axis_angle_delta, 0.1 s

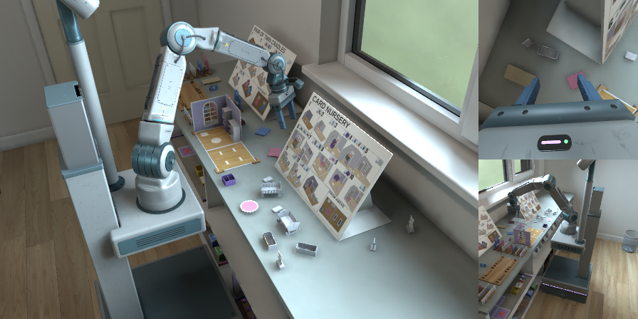R 582 90 841, 14 -22 -96, -82 -57 1, 70. Base. Camera -110 -1229 1710, 29 77 -57, 92 -38 -5

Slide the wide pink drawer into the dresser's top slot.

position: 2.6 -1.2 -2.7; rotation: -0.04 -0.06 -1.00 9.5
base: 0.0 0.0 0.0
